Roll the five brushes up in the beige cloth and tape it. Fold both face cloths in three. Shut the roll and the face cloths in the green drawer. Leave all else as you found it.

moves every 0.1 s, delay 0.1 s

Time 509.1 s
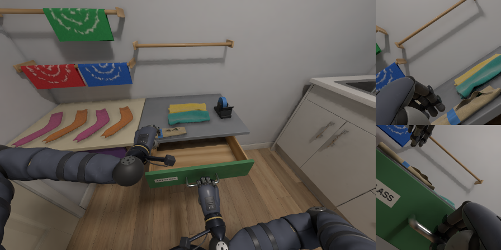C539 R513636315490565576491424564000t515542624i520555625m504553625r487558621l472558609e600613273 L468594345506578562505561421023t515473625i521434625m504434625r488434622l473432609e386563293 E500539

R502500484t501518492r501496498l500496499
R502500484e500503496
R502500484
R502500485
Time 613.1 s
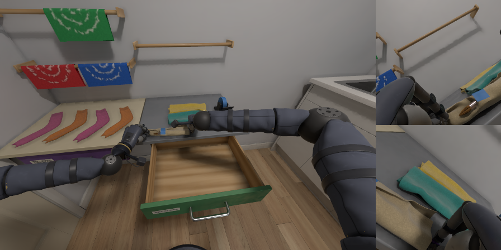C539 R506609375497598520487479597000t515541624i517551626m506544564r490541557l478541552e585550311 L449605366520564574489577437000t514457624i521450625m504447626r488452621l472451609e372565275 E500539

R504500501
R504500501
R505500501r499501499 L499500499
R505500500
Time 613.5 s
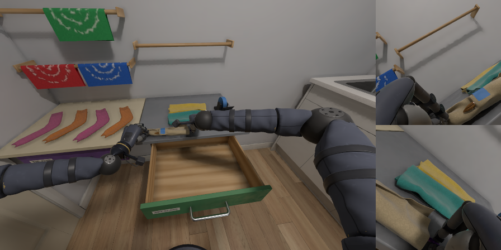C539 R508609375497598521487479597000t515541624i517551626m506545563r490542556l478542551e586550311 L449604366520564574489577437000t514457624i521450625m504447626r488452621l472451609e372564275 E500539

R504500500
R503500500
hold
hold
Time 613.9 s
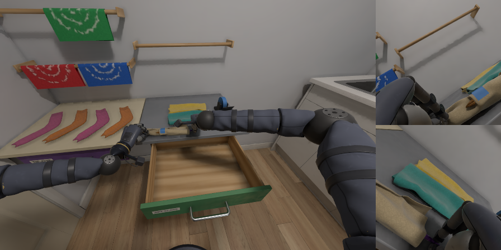C539 R509609375497598521487479597000t515541624i517551626m506545563r490543556l478542551e588550310 L449604365520564574489577437000t514457624i521450625m504447626r488452621l472451609e372564275 E500539

hold
hold
hold
hold
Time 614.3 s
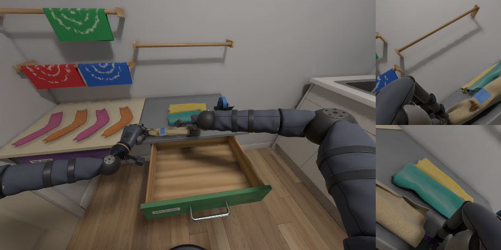C539 R509609375497598521487479597000t515541624i517551626m506545563r490543556l478542551e588550310 L449604366520564574489577437000t514457624i521450625m504447626r488452621l472451609e372564275 E500539

hold
hold
hold
hold
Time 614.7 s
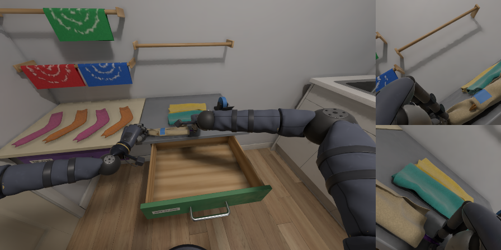C539 R509609375497598521487479597000t515541624i517551626m506545563r490543556l478542551e588550310 L449604366520564574489577437000t514457624i521450625m504447626r488452621l472451609e372564275 E500539

hold
hold
hold
hold
